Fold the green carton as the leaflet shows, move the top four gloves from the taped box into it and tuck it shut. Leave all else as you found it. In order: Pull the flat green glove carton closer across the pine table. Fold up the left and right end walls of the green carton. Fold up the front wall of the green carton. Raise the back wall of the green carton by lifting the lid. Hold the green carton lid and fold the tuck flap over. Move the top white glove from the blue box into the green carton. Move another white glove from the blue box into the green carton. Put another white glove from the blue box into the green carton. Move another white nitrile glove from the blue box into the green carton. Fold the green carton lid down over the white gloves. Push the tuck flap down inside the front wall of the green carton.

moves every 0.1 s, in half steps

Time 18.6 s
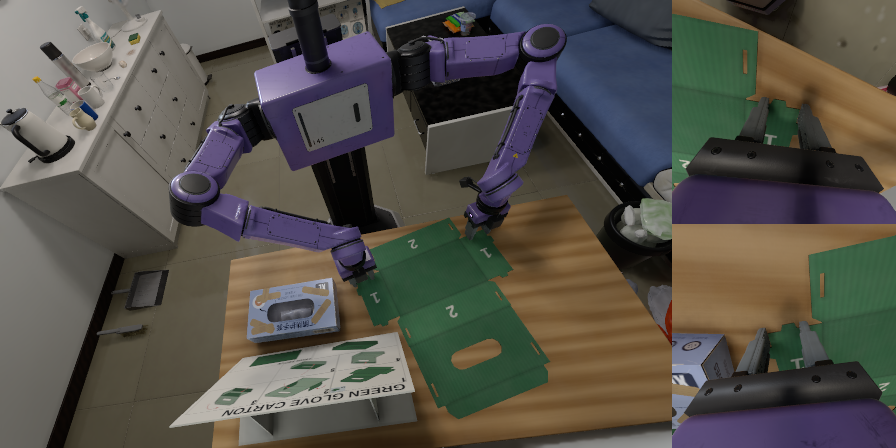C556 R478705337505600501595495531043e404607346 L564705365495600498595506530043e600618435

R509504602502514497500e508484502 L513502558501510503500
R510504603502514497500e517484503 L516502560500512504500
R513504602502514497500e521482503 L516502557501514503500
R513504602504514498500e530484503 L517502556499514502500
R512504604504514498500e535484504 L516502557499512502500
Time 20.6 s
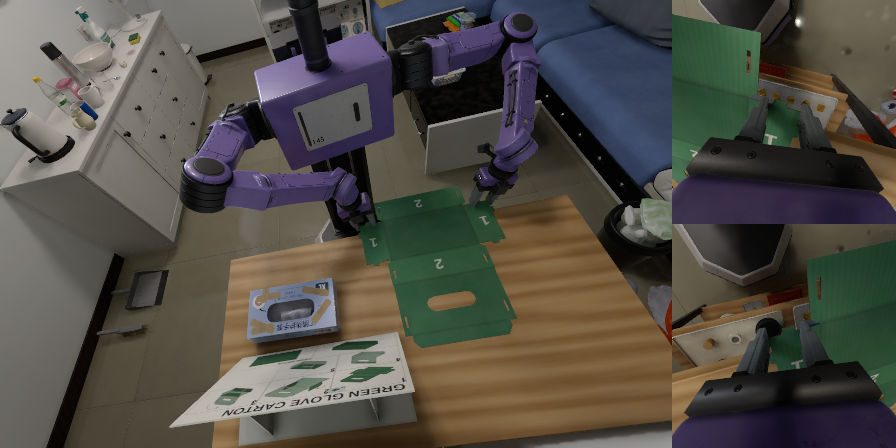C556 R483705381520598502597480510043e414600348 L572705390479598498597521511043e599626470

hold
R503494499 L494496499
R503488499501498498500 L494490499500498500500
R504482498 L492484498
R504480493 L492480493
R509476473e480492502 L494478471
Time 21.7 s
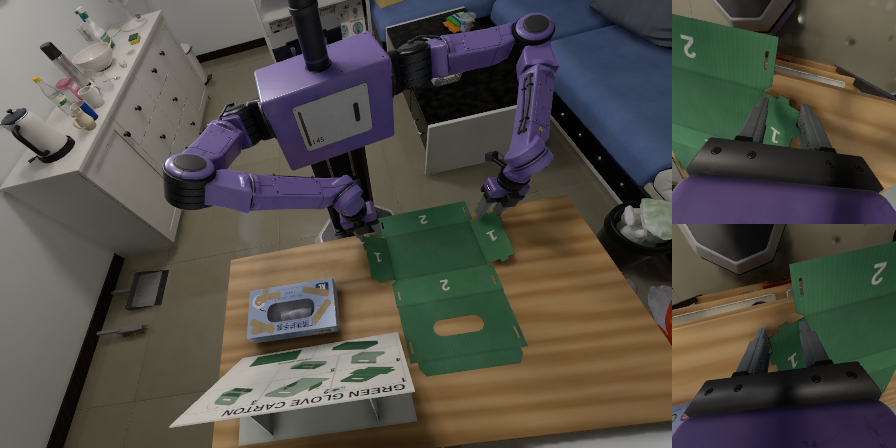C556 R487696366520598502597480510043e407598349 L571696374480598499597520511043e602620453

R551456455500500491500e500498500 L461458443497500510500
R558460475501500489500e516500500 L448460461498500512500
R566472494502502485500e524506498 L437470478498500515500
R571484504502500480500e528516495 L430484485496500519500
R569496507503500479500e525522493 L430496490497500521500
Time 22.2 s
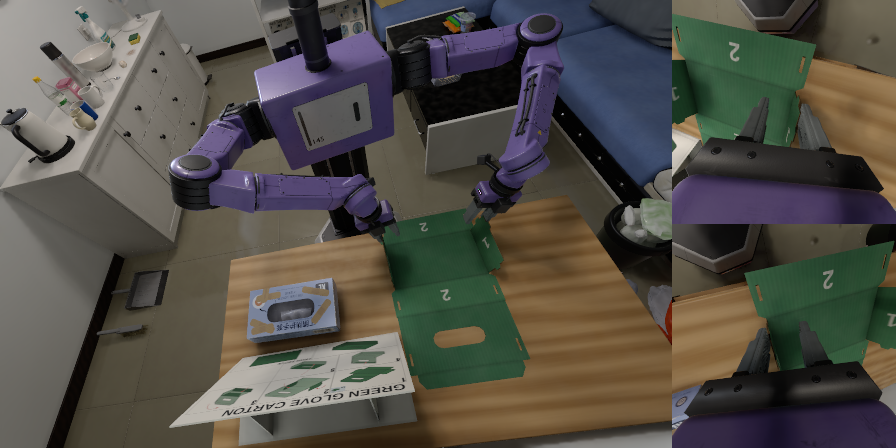C556 R502689360531595503595469510042e410598348 L558689365469595497594531511043e601617444

R567504508501500478500e525526493 L433506492496500523500
R561516507502500480500 L439516493498500520500
R558526508502500485500 L441526494498500515500
R556532507501500489500 L443534495e498512471
R554534506 L446538494
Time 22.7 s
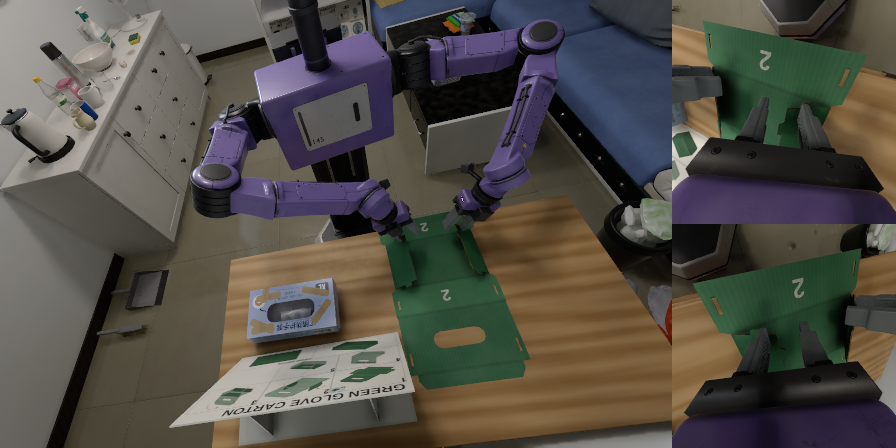C556 R514693361541591504591459509042e418605347 L546692364459591496590542510043e601618439

R543534506 L459536495499500502500
R526532503 L474534497
R512528502e514522499 L488526498
R504520500 L493520500
R502512501
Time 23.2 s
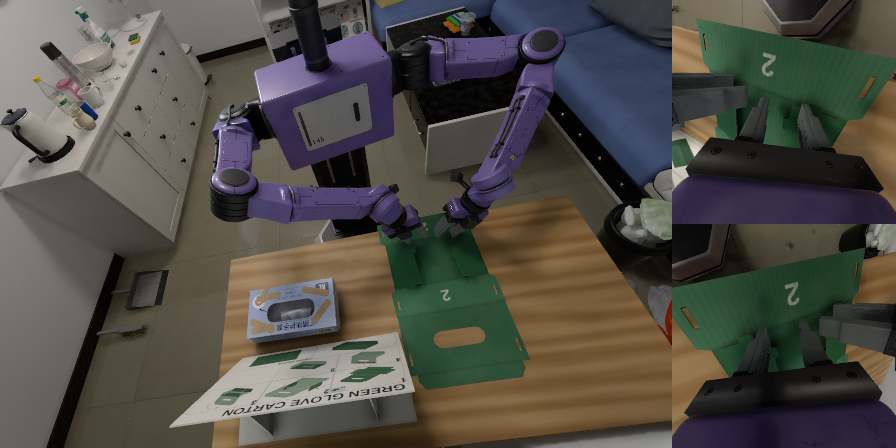C556 R520699362542591504590458509042e424610347 L540699363458591496590542510042e600620435

hold
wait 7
R500502500 L500500500
R498492499501500503500 L502490501500500500500
R492480498500500504500 L509478500502500497500
R476468498499500511500 L526466503501500489500
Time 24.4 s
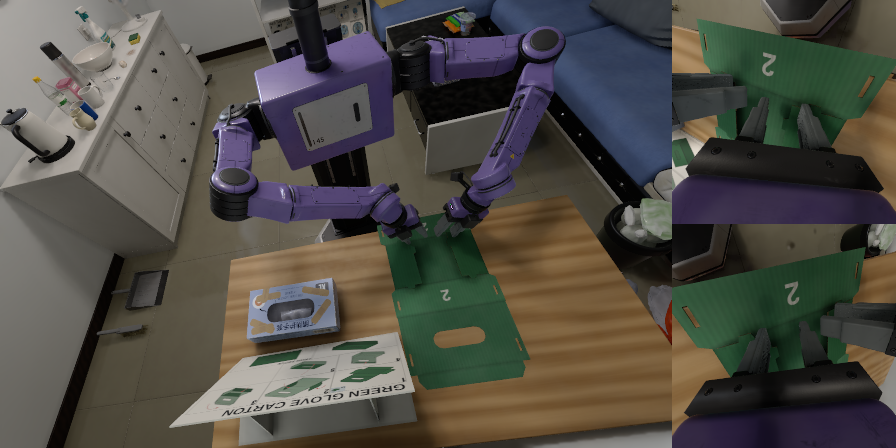C556 R520698362541591504591459509042e425608347 L540698363459591496590541510042e600619435

R458462497497500517500 L541462505503500483500
R446458494498500524500e483460506 L552460506502500476500
R446456494496500528500 L552456506502500471500
R456446496491502532500 L541446505498500467500
R474436492486502533500 L526436499494498467500
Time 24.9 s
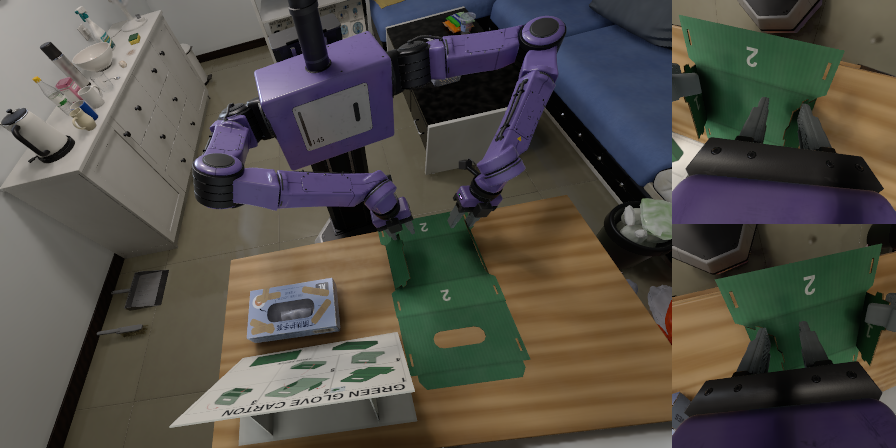C556 R510689361525597501596475510042e422598349 L550688364476597497596525510042e601615439

R497440473481502529500e540448530 L509442475488498468500
R516454452483502522500e543472522 L498456455487498474500
R521474452489502512500e532492512 L488474452
R518486464 L488486465
R511494485 L491494483
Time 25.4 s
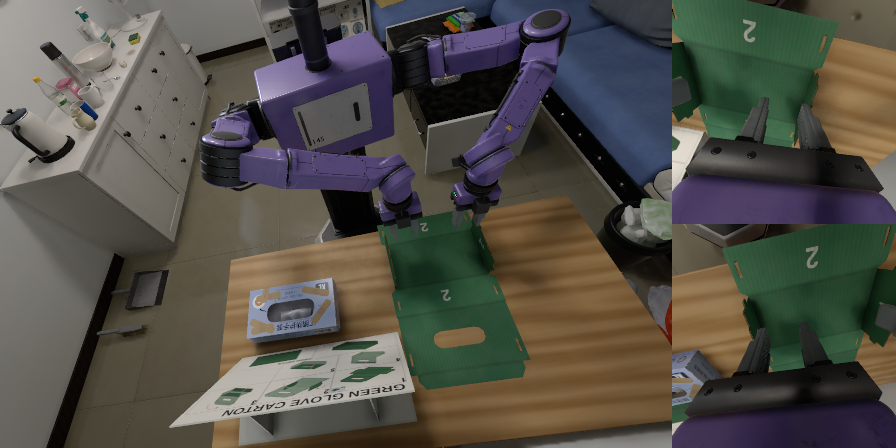C556 R511680353510599491599491510042e429591353 L550680357492599490599509511042e599609433

hold
hold
hold
hold
R500498516498484503540 L501496454498516499540e488500461
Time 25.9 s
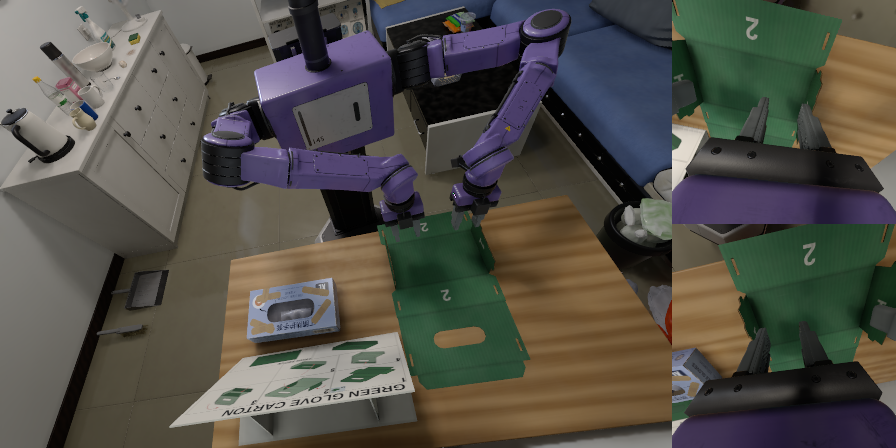C556 R512679353510599491599491510042e430592354 L550679357492599489599509510042e598609432

R502494533497468505540 L502494411499532497540e475496426
R506494542497456505540 L501494385499542497540e463496403
R506498538497454505515 L497496388499546497515e458498404
R510500535495454504500 L493500404498546496500e461504420
R512504532495454504500 L487502421498548496500e464512434
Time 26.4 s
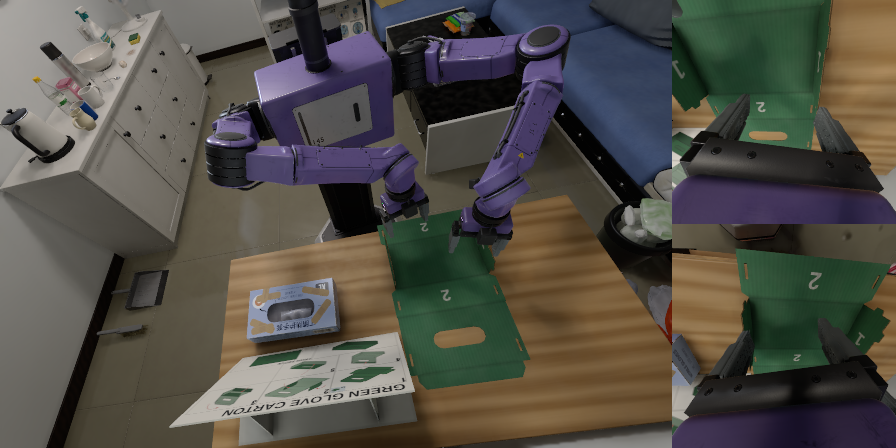C556 R513678360509599491592495539090e431593354 L549678335491599492598507481091e591608414

R514506529497454505500 L486508436498546496500
R517510523497454505500 L483510444498546496500
R519512520497454505500 L480512450498546496500
R518512517498454503500e518528497 L480512454499548497500
R518514517498454503500e516530496 L480514459499548497500
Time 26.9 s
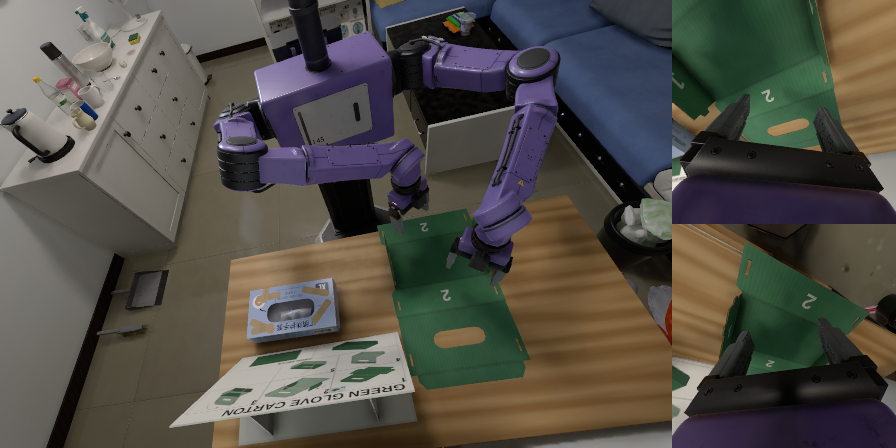C556 R517680366508599492572500569090e436597354 L546680323491599494585505448091e583611402

R518516517497456505500e518532497 L481516461498546496500
R518518517495456504500 L479518465498546496500
R516520516495454504500 L480520466498546496500
R514524515495454504500 L479524468499546497500
R514526512497454505500 L480528470499546497500e465528468
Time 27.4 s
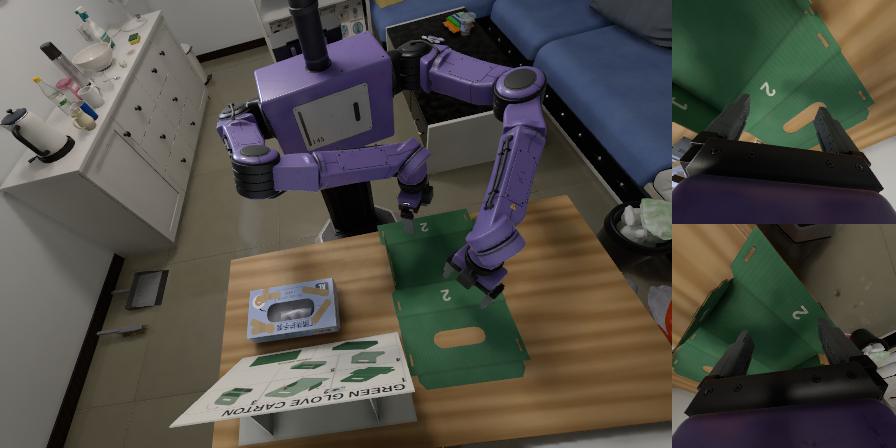C556 R521685369508599492543504590090e440603353 L541685315492600497561503421091e575616394

R513532514497454505500e512520502 L478534474498546496500e466534471
R511536513497454505500e514540499 L479538476498546496500e467534474
R509542512495454504500e513546498 L480544479498546496500e466534476
R507544511495456504500 L480546482499544497500e467532481
R507542508496462502500 L485544487499540497500e472532484
